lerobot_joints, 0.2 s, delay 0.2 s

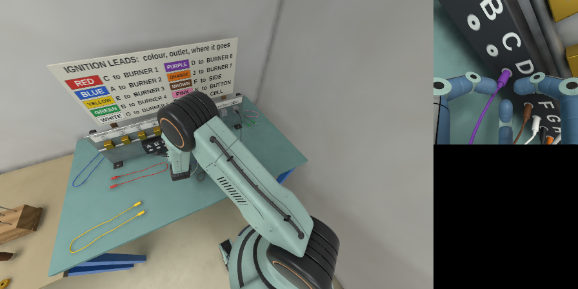R joints -28 49 113 33 -56 50, 593 212 900, 91 0 -42, 21 -87 45, 24, tips 0 -21 133, 17 10 133, -17 10 133. Torso joints 301. Base. Camera 41 181 1547, 57 -24 -78, -38 -92 0
{"j1.pos": -28.3, "j2.pos": 49.2, "j3.pos": 113.4, "j4.pos": 32.7, "j5.pos": -56.3, "j6.pos": 50.3, "grip.pos": 17, "thumb_x.pos": 0.0, "thumb_y.pos": -20.7, "thumb_z.pos": 132.8, "index_x.pos": 17.0, "index_y.pos": 9.7, "index_z.pos": 132.8, "middle_x.pos": -17.3, "middle_y.pos": 9.9, "middle_z.pos": 132.9, "t1.pos": 300.9, "forward.pos": 0.0, "left.pos": 0.0, "turn_left.pos": 0.0}

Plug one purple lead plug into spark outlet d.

{"j1.pos": -29.9, "j2.pos": 39.7, "j3.pos": 125.9, "j4.pos": 47.0, "j5.pos": -54.3, "j6.pos": 48.1, "grip.pos": 19, "thumb_x.pos": 0.0, "thumb_y.pos": -20.6, "thumb_z.pos": 132.9, "index_x.pos": 18.0, "index_y.pos": 10.0, "index_z.pos": 133.2, "middle_x.pos": -17.7, "middle_y.pos": 10.4, "middle_z.pos": 132.9, "t1.pos": 300.9, "forward.pos": 0.1, "left.pos": 0.0, "turn_left.pos": 0.0}
